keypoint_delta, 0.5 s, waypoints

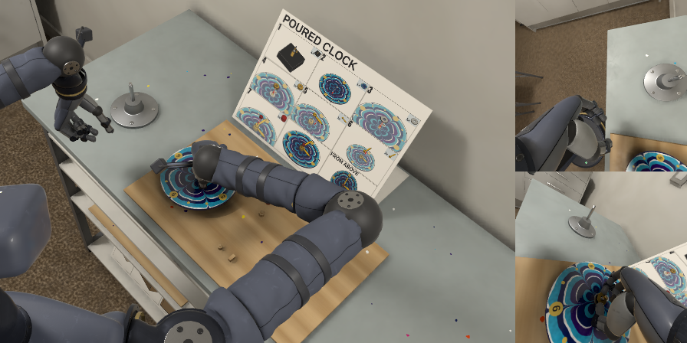R -59 1074 775, -1 100 3, -12 -3 99, 8, tips 17 31 106, 18 62 108, 7 45 63, -10 43 56, -22 42 51. L -276 965 805, 57 82 -8, 81 -58 -11, 32, tips 15 -23 124, 24 -70 125, 6 -70 125, -10 -41 66, -22 -39 60. Base. Camera 1112, 5 80 59, 100 -6 0

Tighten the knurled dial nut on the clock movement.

R497500499488500513526500483t501505498i501494498m500500500r500500500l501499501 L500500500496503501503498499t500500500i500500500m500500500r500500499l501500499 B500500500
